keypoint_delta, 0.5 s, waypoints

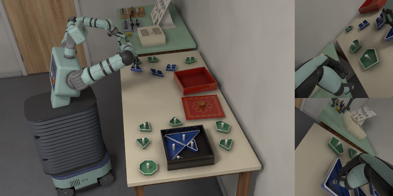R -171 1060 1944, 0 100 -1, 43 1 90, 3, tips 13 30 105, 17 44 104, 2 47 106. L -260 999 2167, 0 100 0, -98 0 -19, 22, tips 13 -22 105, 17 -56 105, 3 -56 106. Base. Camera 1924, -4 57 82, 100 7 0

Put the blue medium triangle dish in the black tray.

R499498500512501504489500499t499507498i500498499m501494497 L500500500495500500504500501t500500500m500500500 B500500500
